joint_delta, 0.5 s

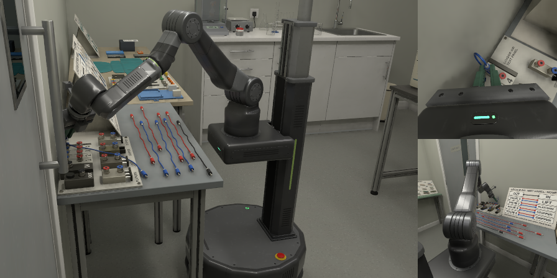R joints -31 59 57 -42 67 103, 736 188 91, 36 -51 -78, -81 -58 0, 11. Torso joints 364. Base. Camera 650 1490 590, -27 -89 -38, -96 28 4

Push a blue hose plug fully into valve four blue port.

R503493512498495501489 B500500500
